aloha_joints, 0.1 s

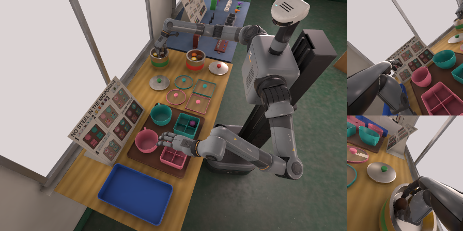R joints 38 54 -19 69 85 -74 -40, 651 -386 103, -6 5 -100, 71 70 -1, 15, tips 16 24 123, 25 66 124, 6 44 68, -13 40 60. L joints -21 58 35 129 78 -64 -5, 473 420 239, 25 -9 -96, -91 32 -27, 96, tips 17 37 107, 32 -130 106, 6 -131 108, -21 -131 103. Torso joints 626. Base. Camera 449 772 1026, 6 -55 -83, -100 -9 -1
[-0.365, 1.016, 0.617, 2.255, 1.368, -1.125, -0.090, 1.00, 0.017, 0.037, 0.107, 0.032, -0.130, 0.106, 0.006, -0.131, 0.108, -0.021, -0.131, 0.103, 0.667, 0.945, -0.330, 1.212, 1.486, -1.287, -0.692, 0.16, 0.016, 0.024, 0.123, 0.025, 0.066, 0.124, 0.006, 0.044, 0.068, -0.013, 0.040, 0.060, 0.626, 0.000, 0.000, 0.000]

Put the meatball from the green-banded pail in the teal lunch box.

[-0.365, 1.015, 0.617, 2.255, 1.369, -1.125, -0.090, 1.00, 0.017, 0.037, 0.107, 0.032, -0.130, 0.106, 0.006, -0.131, 0.108, -0.021, -0.130, 0.104, 0.670, 0.950, -0.327, 1.219, 1.488, -1.294, -0.685, 0.00, 0.018, 0.035, 0.121, 0.024, 0.056, 0.121, 0.006, 0.044, 0.065, -0.013, 0.041, 0.058, 0.626, 0.000, 0.000, 0.000]
